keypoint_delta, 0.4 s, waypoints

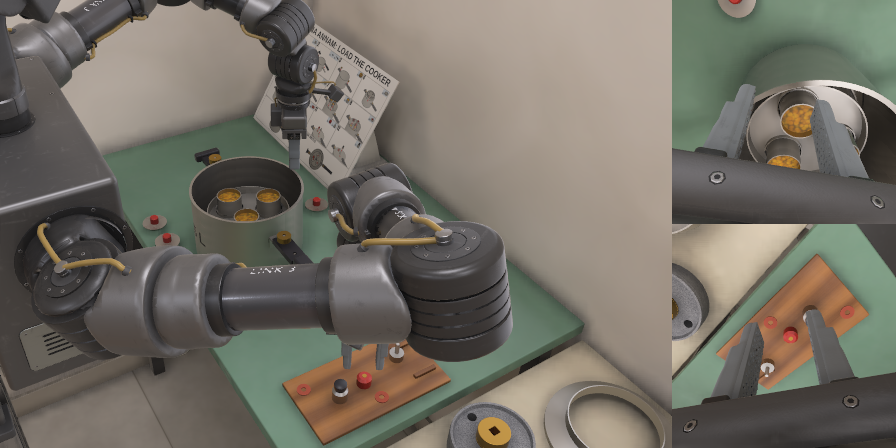R 67 791 685, 0 100 0, -100 0 1, 35. L -58 800 1226, 0 100 -1, 7 -1 -100, 45. Base. Camera 988, 2 62 78, 100 -3 0

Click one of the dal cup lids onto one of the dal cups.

R501500500499501500499501500 L551563561501500514500500490 B500500500
